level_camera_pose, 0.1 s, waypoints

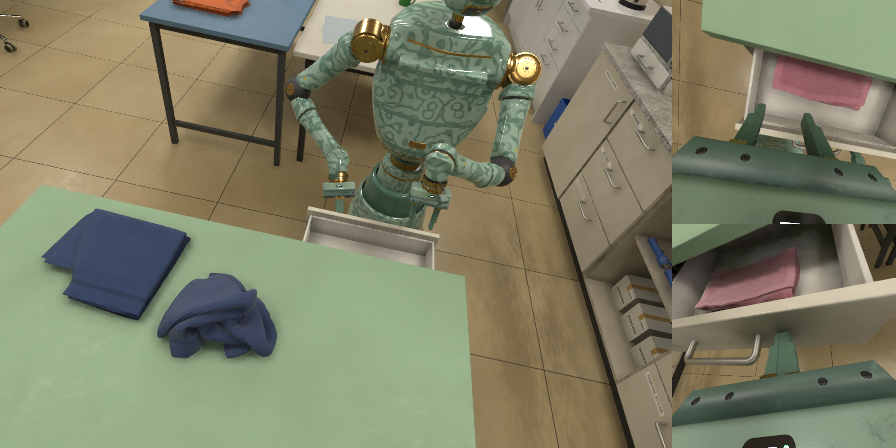R 160 1031 965, 12 57 -81, -99 14 -5, 0. L 383 878 831, -2 97 -26, -99 2 17, 51. Base. Camera 1756, 10 74 67, 99 -14 0
R540758491512557419401514495000 L596719458498597474401502517051 B500500500

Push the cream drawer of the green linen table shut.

R539758481511557419401514496000 L596720458498597474401502517051
